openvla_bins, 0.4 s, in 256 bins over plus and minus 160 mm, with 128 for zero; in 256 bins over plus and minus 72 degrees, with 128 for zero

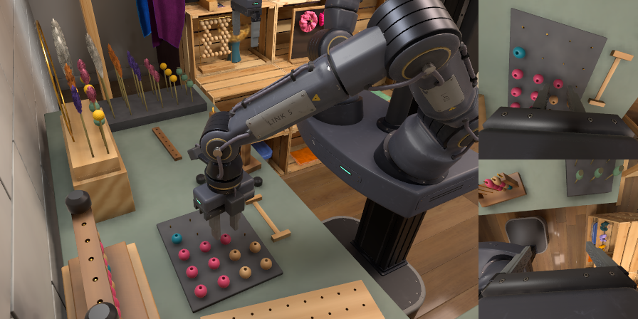R 18 -374 1101, -1 80 60, -44 -54 72, 110. L -29 141 744, 0 80 60, 81 -35 47, 34. Base. Camera 612, 1 -80 -60

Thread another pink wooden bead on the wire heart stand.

128 128 128 128 128 128 255 128 136 133 128 128 128 79 128 128 128
